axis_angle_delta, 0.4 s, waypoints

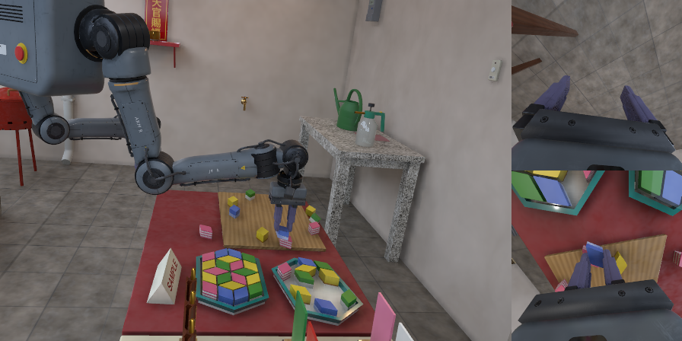R 337 -578 840, 1 1 -100, -65 76 0, 26. L 497 139 763, 0 0 -100, 0 100 0, 94. Base. Camera -658 -1090 1340, 81 51 -30, 56 -82 11

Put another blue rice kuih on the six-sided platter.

right position: -8.0 -12.5 0.0; rotation: 0.01 0.01 -1.00 24.1; gripper: 2.4
left position: 0.0 0.0 0.0
base: 0.0 0.0 0.0
